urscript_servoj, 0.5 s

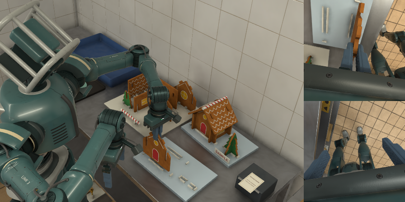R joints 104 38 -83 122 -72 97 -93, 336 -108 1170, 0 0 -100, 0 -100 0, 110. L joints 83 55 -84 118 -93 92 30, 398 212 1047, 0 -1 -100, -54 -84 1, 8. Torso joints 493. Base. Camera 634 -852 2061, -19 77 -61, 97 26 2
servoj([1.8226, 0.6607, -1.4464, 2.1369, -1.2512, 1.6925, -1.6318]) # right
rq_move(0) # right
servoj([1.4483, 0.9579, -1.4710, 2.0588, -1.6272, 1.5972, 0.5311]) # left
rq_move(237) # left
set_torso([0.493])
set_base([0.000, 0.000, 0.0000])

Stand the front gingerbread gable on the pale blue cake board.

servoj([1.4282, 0.9619, -1.4831, 2.0391, -1.6524, 1.5791, 0.5086]) # left
rq_move(236) # left
set_base([0.000, 0.000, -0.0002])
